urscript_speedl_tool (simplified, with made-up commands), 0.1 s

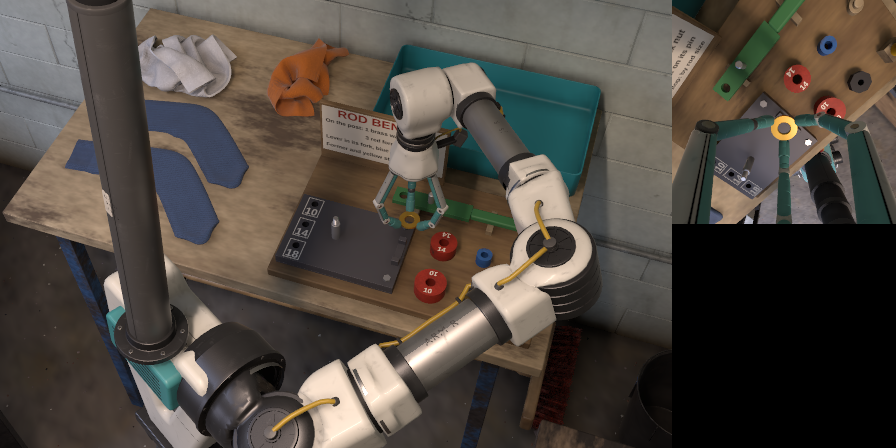R 111 1208 921, 1 100 0, -11 0 -99, 30, tips 0 -21 199, 19 11 199, -18 11 199. Camera 1330, -1 80 60, 100 1 0

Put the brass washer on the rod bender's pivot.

speedl(in_tool([-0.226, -0.014, -0.032, 0.00, 0.00, 0.00]), a=5)
rq_move(233)
set_thumb([0.000, 0.000, 0.000])
set_index([0.000, 0.000, 0.000])
set_middle([0.000, 0.000, 0.000])
